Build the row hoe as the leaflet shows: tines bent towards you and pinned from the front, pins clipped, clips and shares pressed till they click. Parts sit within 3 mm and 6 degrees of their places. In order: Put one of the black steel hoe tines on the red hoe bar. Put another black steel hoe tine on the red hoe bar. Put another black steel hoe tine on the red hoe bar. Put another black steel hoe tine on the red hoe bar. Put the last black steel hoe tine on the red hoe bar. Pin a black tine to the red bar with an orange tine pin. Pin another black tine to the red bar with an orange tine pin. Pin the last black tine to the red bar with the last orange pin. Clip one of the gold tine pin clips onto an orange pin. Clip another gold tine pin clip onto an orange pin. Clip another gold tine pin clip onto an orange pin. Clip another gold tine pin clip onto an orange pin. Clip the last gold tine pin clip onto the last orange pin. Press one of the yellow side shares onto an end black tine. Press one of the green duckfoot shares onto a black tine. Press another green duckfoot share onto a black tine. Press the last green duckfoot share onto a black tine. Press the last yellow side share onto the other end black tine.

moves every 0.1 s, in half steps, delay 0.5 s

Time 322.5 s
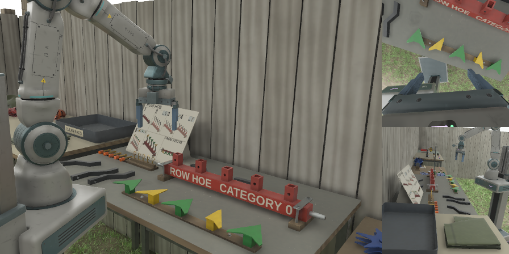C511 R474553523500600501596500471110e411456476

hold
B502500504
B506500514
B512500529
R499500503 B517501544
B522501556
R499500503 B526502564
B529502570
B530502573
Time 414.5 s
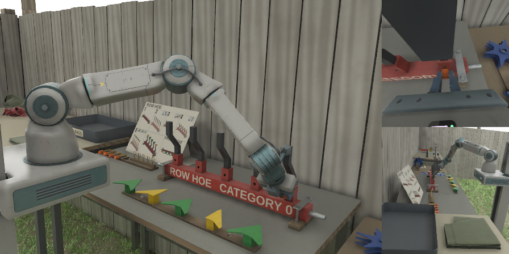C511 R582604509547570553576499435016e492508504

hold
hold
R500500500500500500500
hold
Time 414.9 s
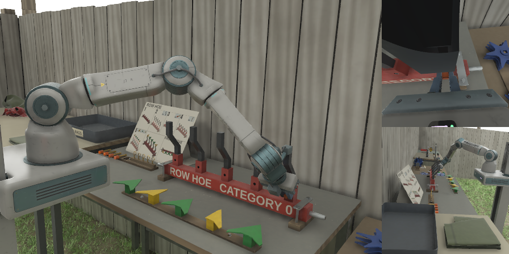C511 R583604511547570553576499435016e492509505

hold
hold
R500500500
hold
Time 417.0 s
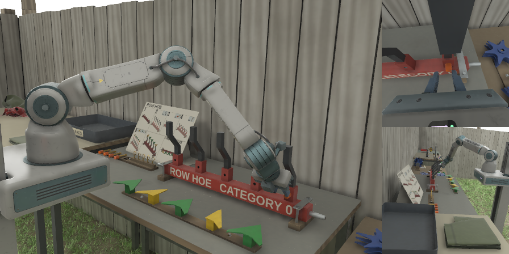C511 R576599508547570553576499434032e489499505

R423440556e430428530
R424440560500498500503
R427440563
R429440562
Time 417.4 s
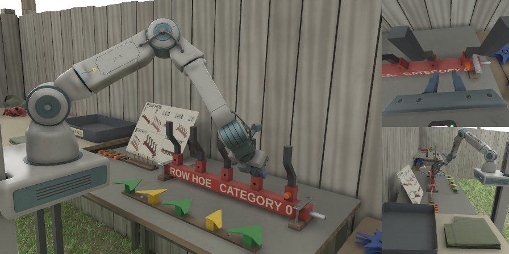C511 R558586516548570553575499434032e479479512

R430442564
R432442565
R436440569
R436440570
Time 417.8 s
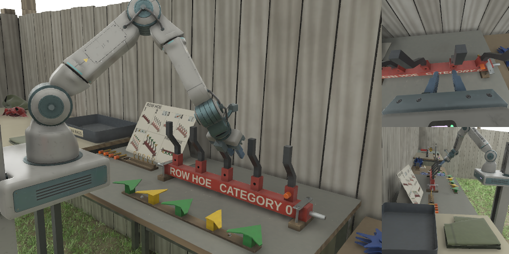C511 R541573528547570553576499434035e463463518

R439442572
R440442575
R444442574
R447444571498500501500
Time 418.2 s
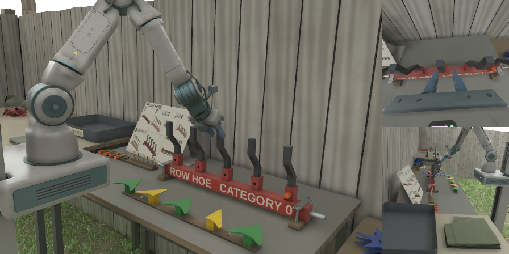C511 R525561542547570553576499434035e445450518

R456454561
R467464549
R481478530
hold
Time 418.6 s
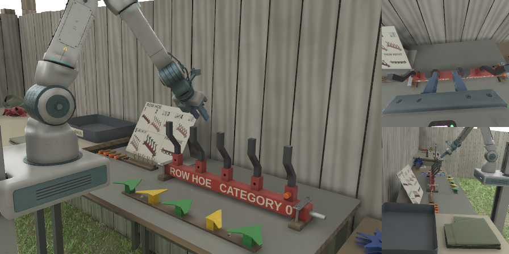C511 R511548558547570553576499434035e427441513

hold
hold
R500500500
hold
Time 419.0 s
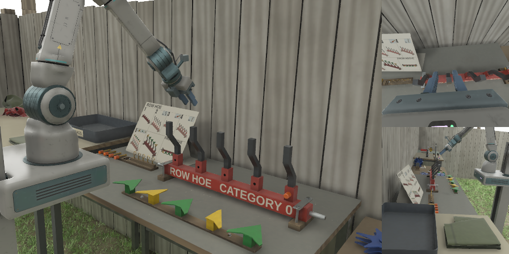C511 R502538570547571553575499434035e417437508

R496502508502498499500
R491506522503494501500
R481514541503488501500
R472520564503482503500
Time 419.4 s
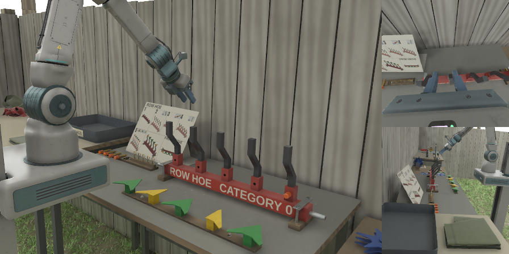C511 R501536573547571553575499434035e417437508

R462524582505478502500
R451528597508474504500
R436534611510472503500e529522551
R426538623514468503500e536528557
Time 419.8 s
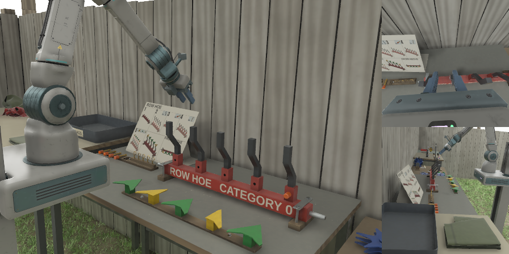C511 R499537576545570555577500437035e417437509

R414540632518466504500e537536565
R400540639523466504500e536542570
R387538640527470505500e537550572
R382536635529474504500e538556573
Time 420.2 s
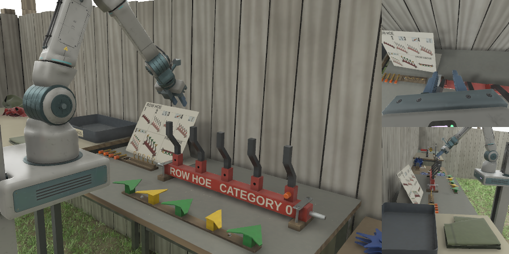C511 R490543595533568565587504451035e421440517

R379532628531480503500e537564576
R380530621534486505500e534570575
R386528608534494505500e531580574
R397528596529504504500e528584571
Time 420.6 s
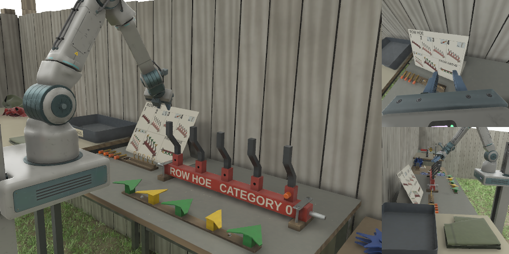C511 R470552624513559580596512475035e429448531

R408528581525512504500e524588566
R422534565518520504500e520592561
R434544548510528503500e518596555
R448552532499532503500e514596550
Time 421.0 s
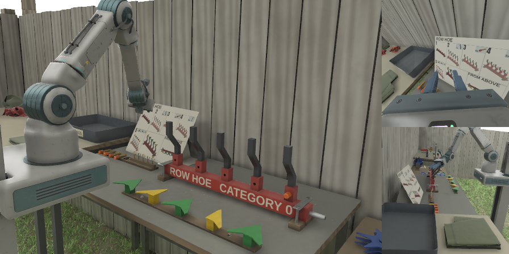C511 R444559652500539592598519492035e436461547

R457558516491532503500e510594543
R461564504484532502500e505592537
R463568492477530502500e499590532
R466566483472528504500e498580524
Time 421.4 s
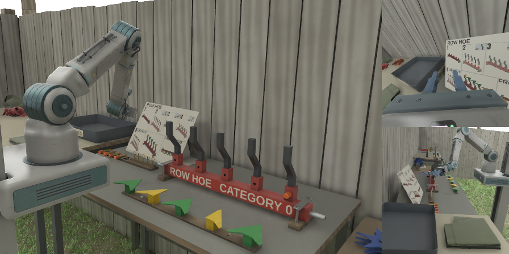C511 R425566668510524597596523484035e441480562

R469564475467524504500e495578521
R470562471467520504500e497570514
R471556468467516504500e495562510
R472550465467512504500e493554509
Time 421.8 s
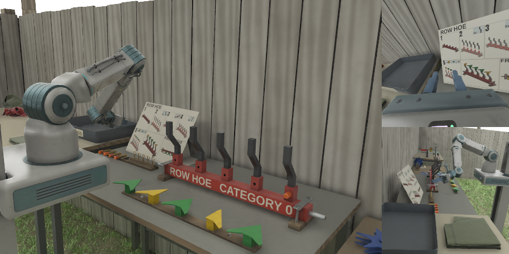C511 R415580671532533589589522460035e444500571

R475542467472508504500e494544507
R481534473476506505500e497538503
R485526478482504504500e497530503
R491516486488502502500e497514503
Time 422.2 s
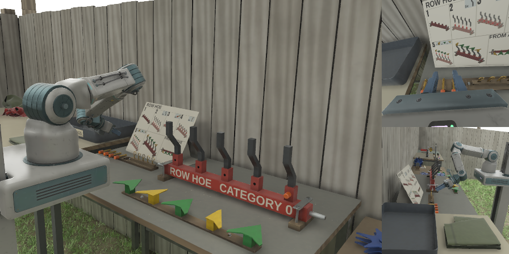C511 R408594666545553572580513441035e443517576

R495508493e496506501
R499502498498500501500e500500500
Re502502499
hold
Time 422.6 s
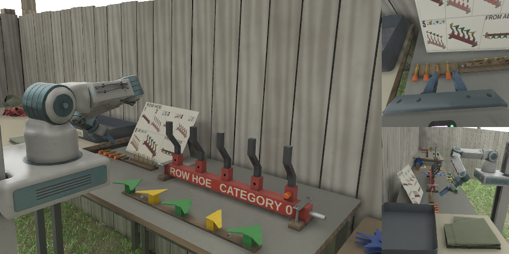C511 R403603659547568556576502435035e441528578

hold
R499510498
R499524496
R503534503
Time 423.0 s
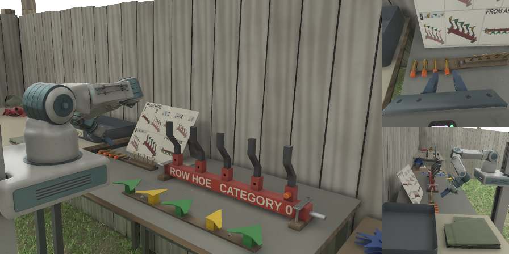C511 R402604658546571553575500434035e441530578

R510538509
R510534511
R508524510
R505514507
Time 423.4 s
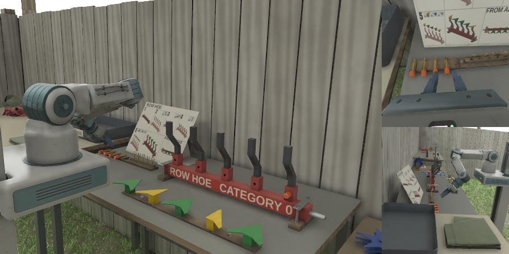C511 R402606657546571553575500434035e441531578

R503508503
R503504501
hold
hold
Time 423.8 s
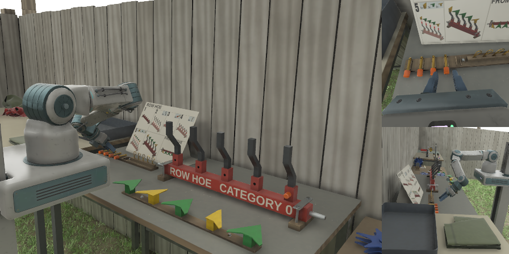C511 R404613659547571553575500434035e440535578

hold
hold
R505512502e498514501
R511524507499502498500e496522500
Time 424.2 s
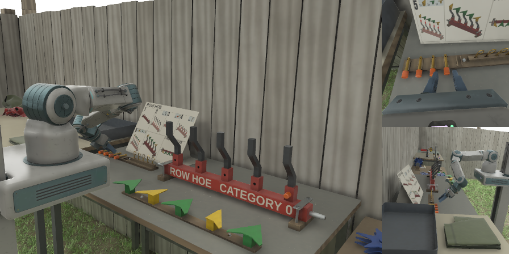C511 R405615660546571553575500434035e439536578

R514532510e494524500
R514534510e496522500
R514530510
R510522509
R504512505
hold
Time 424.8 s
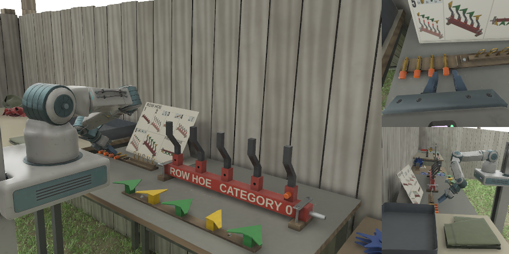C511 R406617660547571553575500434035e439538578

hold
R500500500500500500465
hold
hold
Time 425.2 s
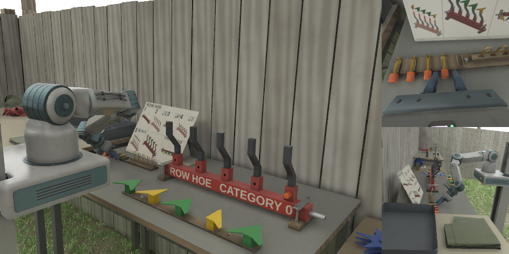C511 R409624663548570553575499434035e438542578

hold
R502496499
R502480499
R508458497
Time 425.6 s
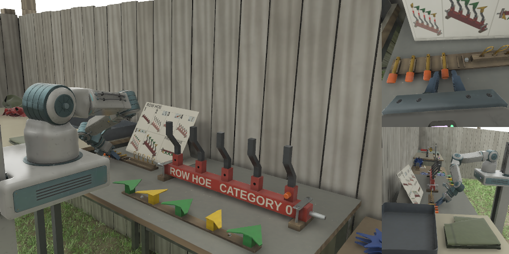C511 R409624663548570553575499434017e438543578

R523438487e538462486
R543428478
R561426469
R570426465500500500500
R571430461e569444451
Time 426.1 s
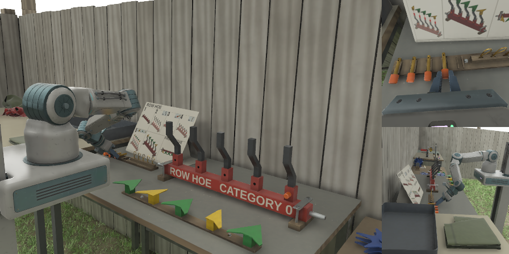C511 R409622663547570553575499434016e438541578

R572430458e567448445
R573432456e563446440
R571434455e559444435
R571436450e555446431
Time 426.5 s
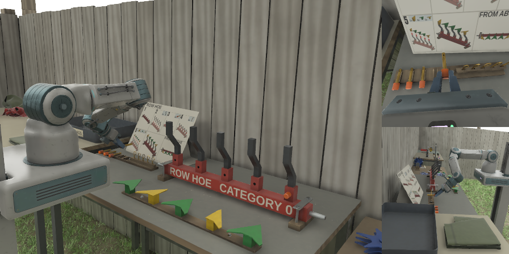C511 R419606658547570553575499434016e449531574

R570438447e551446426
R569440445e547446421
R568440443e543448416
R569442438e541450408
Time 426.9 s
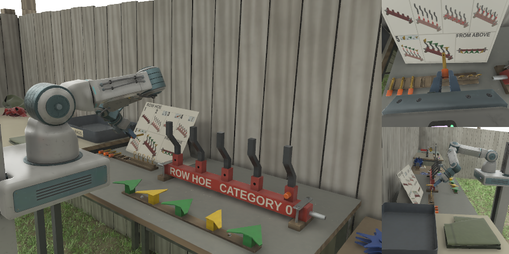C511 R433593650547571553575500434016e464518562

R568446436e534452407
R565448433e528454402
R564450430500500500500e522456398
R565454427e516460394
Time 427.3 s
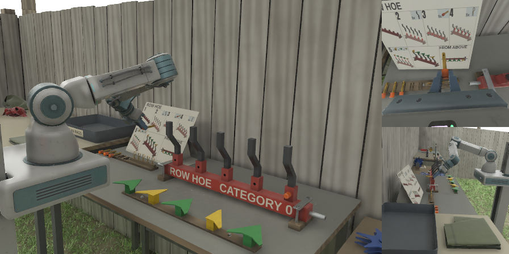C511 R450578637547571553575499434016e475506546

R563458423e509464392
R560460420e503466388
R557462417e496468386
R555468413e490474386
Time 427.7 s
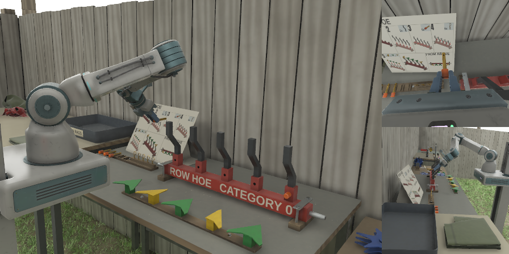C511 R465566622547571553575499434016e483496525

R555472412e483478385
R552476410e475482386
R549478407e468488384
R546482404e460492387
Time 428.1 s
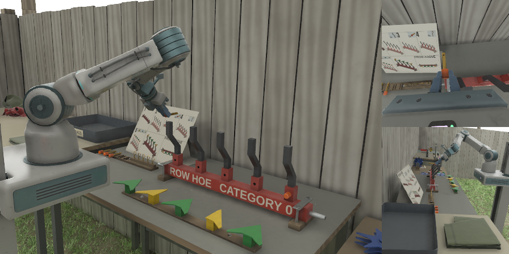C511 R478557605547571553575499434016e485488501

R543486403e455494389
R543490403e449498395
R542496401e444502399
R543500403e442506406
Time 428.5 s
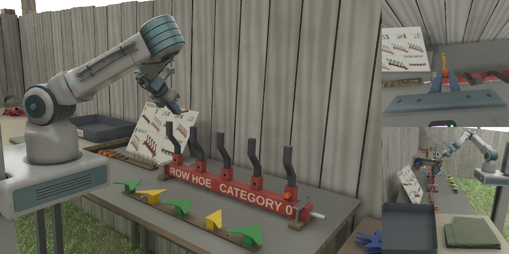C511 R490551586547571553575499434016e481483476

R546506404e442508417
R548514405e443512427
R551520407e449516436
R553528412e459522447
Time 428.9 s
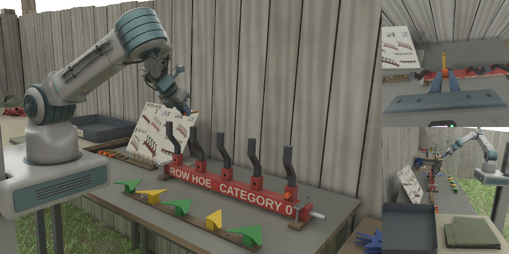C511 R500548564547571553575499434016e472481451

R554538416e469528456
R555550424e482536464
R556560432e496542472
R556570445e510550481
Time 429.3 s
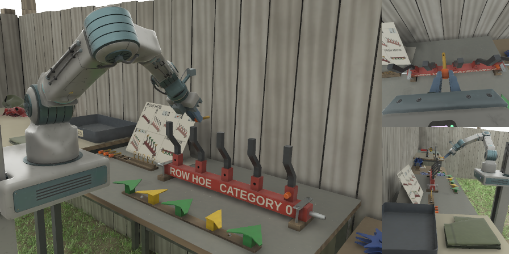C511 R510550543547571553575500434016e459483433

R556578456e521558488
R554586467500500500500e528564494
R549592478e532568499
R547594489e536574506
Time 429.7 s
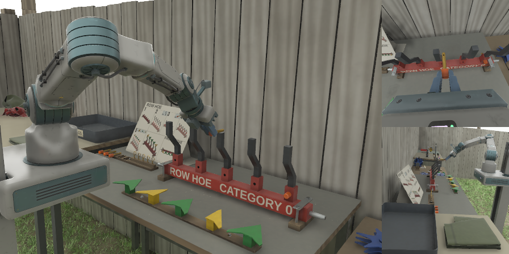C511 R522560525547571553575500434016e452490423

R544594499e544558522
R540592504e547526536
R535580508e549510546
R528556513e541508540
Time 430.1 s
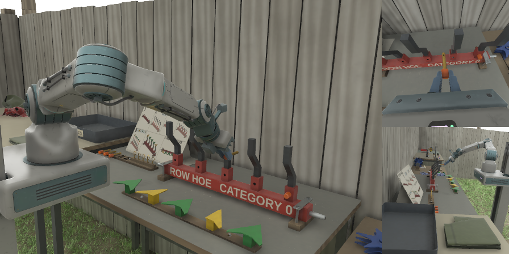C511 R534578516547571553575500434016e456502420

R521532516e527510528
R513514512e517512517
R507504508e507506506
R503498503e504500505
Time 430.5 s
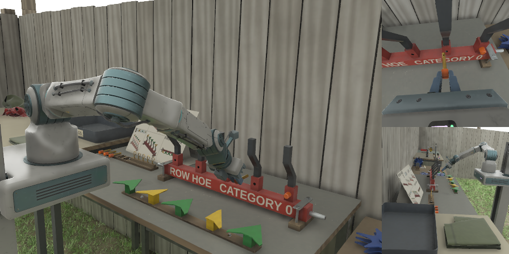C511 R543598516547571553575500434016e465513424

R501498502e500500500
Re500502500
Re500500500
Re500500500
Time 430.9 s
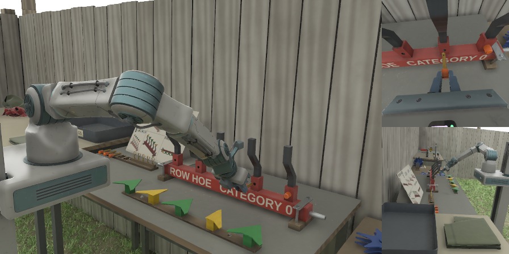C511 R547604519547571553575500434016e472515431

Re500500500
Re500502500
Re500500500
Re500500500
Re500500500
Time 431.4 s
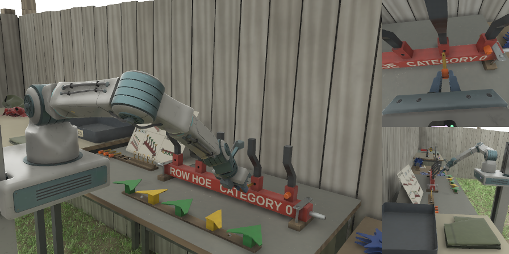C511 R548604519547571553575500434016e472515432

hold
R503502503
R506504504
R508504505501498502500
R509502507
R507500508
R505500509
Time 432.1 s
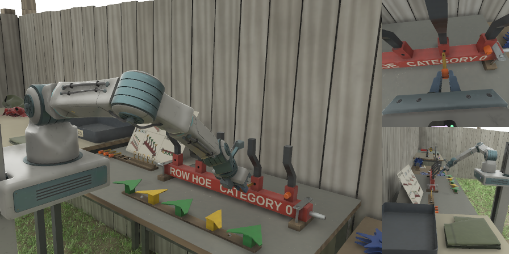C511 R548604519547571553575500434016e472516432

R507500508
R508500510
R507500508
R507500506
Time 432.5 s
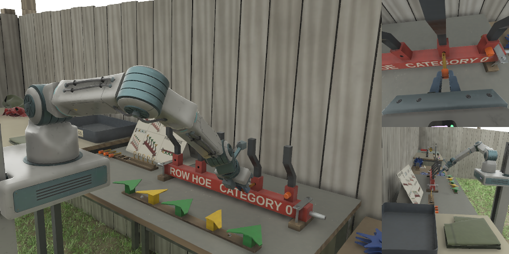C511 R549605521546571554576500435016e475513435

R507500508
R507500508
R507498508
R507498508e503506503
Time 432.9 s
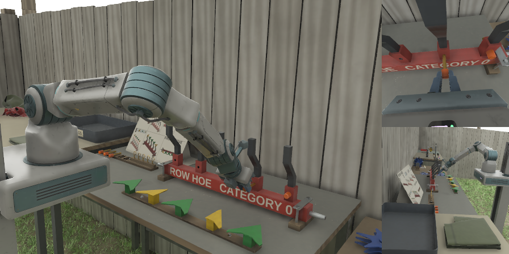C511 R551605523546571554576500435016e476513437

R507500508e503508501
R507500508e504504505
R507500508e506496511
R507500508
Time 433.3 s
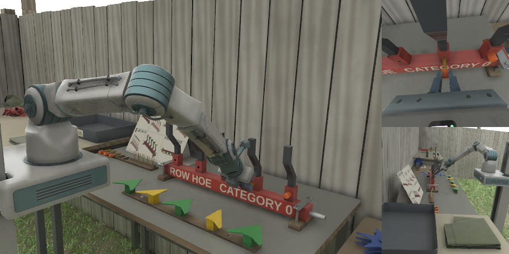C511 R553605524546571554576500435016e478513439

R507500508
R505500509
R505500509
R508500510
